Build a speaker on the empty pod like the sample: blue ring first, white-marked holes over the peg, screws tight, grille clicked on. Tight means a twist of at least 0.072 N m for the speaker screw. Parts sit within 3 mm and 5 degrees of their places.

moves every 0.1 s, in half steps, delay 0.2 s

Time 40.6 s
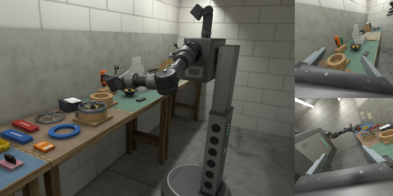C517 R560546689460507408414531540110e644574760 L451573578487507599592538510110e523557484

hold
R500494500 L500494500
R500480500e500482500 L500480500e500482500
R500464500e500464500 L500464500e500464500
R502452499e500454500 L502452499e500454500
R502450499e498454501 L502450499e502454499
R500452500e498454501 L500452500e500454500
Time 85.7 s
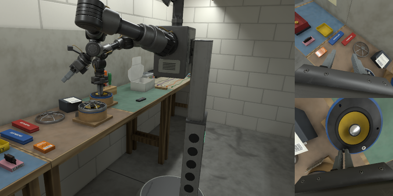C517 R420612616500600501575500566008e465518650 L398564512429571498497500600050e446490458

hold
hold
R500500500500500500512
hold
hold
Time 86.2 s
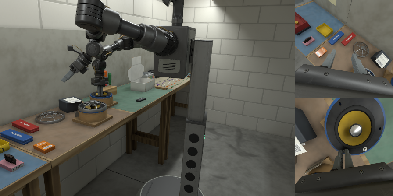C517 R420614616500600500575500566008e465520649 L398564512429571498497500600050e446490458

hold
hold
R503490503
R504478505
R511472520499500503500
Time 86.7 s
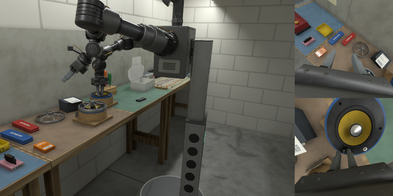C517 R420614616500600500575500566020e465520649 L398564512429571498497500600050e446490458

R524472540499500504500
R538470567499500511500
R547468583498500520500
R553470592498500526500e554468640
R554472591501500529500
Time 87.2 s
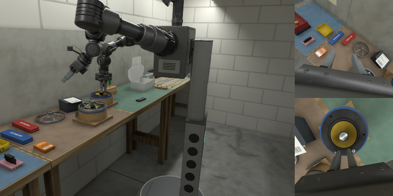C517 R426607626494600500575504566020e467514663 L398564512429571498497500600050e446490458

R559476592503500528500
R558480590507500527500
R559484592510500522500
R561486593510500516500
R564490594511500507500e571488571
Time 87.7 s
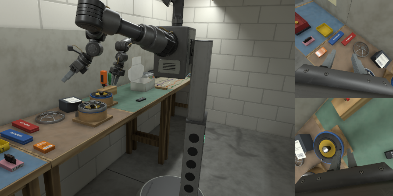C517 R441600651468595503571522567020e484509696 L398564512429571498497500600050e447490458

R566492594511502501500e569482561
R568496593511502496500
R570500592511502494500
R570500592510502492500
R571502592510502492500
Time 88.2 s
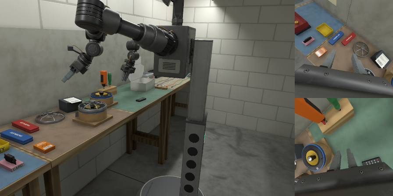C517 R458598675464593512571518568020e503506715 L398564512429571498497500600050e446490458

R571504592510502492500
R571508592510502492500e594506540
R571510592510504492500e594506533
R573512589510504492500e596512528
R572514587510502492500e599520523
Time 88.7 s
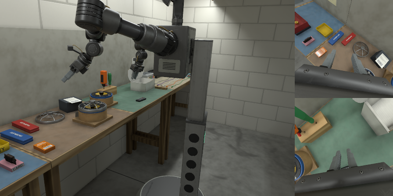C517 R477599700471593521573508568020e527507728 L398564512429571498497500600050e446490458

R572516587508502493500e603518518
R572518587508502493500
R575518589508502491500
R576522586507502489500
R573524585505502490500
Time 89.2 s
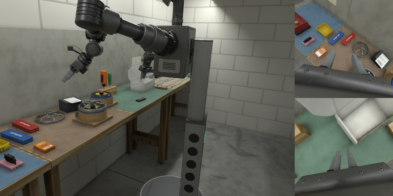C517 R496603723478593529575497566020e554512733 L398564512429571498497500600050e446490458

R575528582498502488500
R576528580491502486500
R575530576484502484500
R574534574478500484500
R576536573474500486500
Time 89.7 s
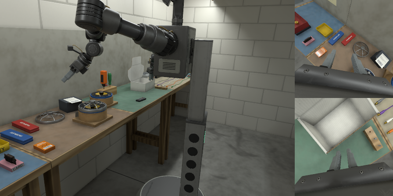C517 R516610745489596527575491565020e577517732 L398564512429571498497500600050e446490458

R575538572473500488500
R570538569476500491500
R568538568481500494500
R555534555489500498500
R539528540496500499500
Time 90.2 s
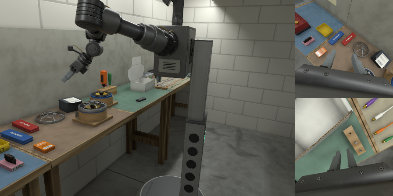C517 R535620764499600504574498567020e579519731 L398564512429571498497500600050e446490458

R520516523
R509504508
hold
hold
R497510499
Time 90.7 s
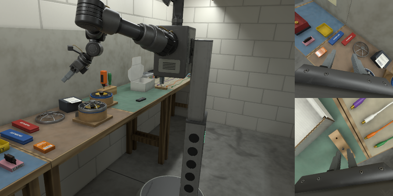C517 R542625771500600500574500567020e575520732 L398564512429571498497500600050e446490458

R497522499
R499526498
R500522500
R500512500
hold
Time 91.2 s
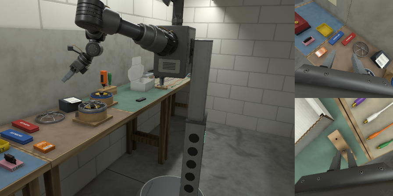C517 R542629771500600500574500567020e573521732 L398564512429571498497500600050e446490458

hold
R500498500499502498480
hold
R498500501500500500500
hold
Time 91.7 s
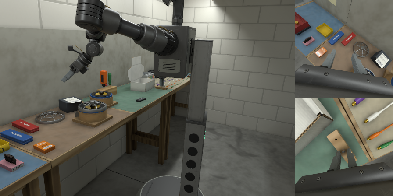C517 R542630771501600500575499566014e572522732 L398564512429571498497500600050e446490458

hold
hold
R500482500
R499462498
R492440488503500501500
R483426474507500502500
